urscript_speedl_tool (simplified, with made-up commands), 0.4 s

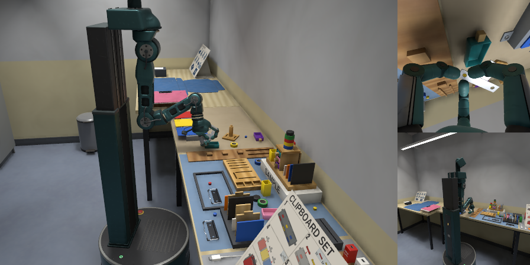R 66 711 1524, 44 84 33, 33 -49 81, 16, tips 0 -15 134, 14 8 136, -15 8 136. Base. Camera 1569, 0 40 92, 100 -1 0

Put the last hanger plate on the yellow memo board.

speedl(in_tool([0.066, 0.080, 0.011, -0.26, -0.25, 0.62]), a=5)
rq_move(253)
set_thumb([0.000, 0.000, 0.000])
set_index([0.000, 0.000, 0.000])
set_middle([0.000, 0.000, 0.000])
set_base([0.000, 0.000, 0.000])
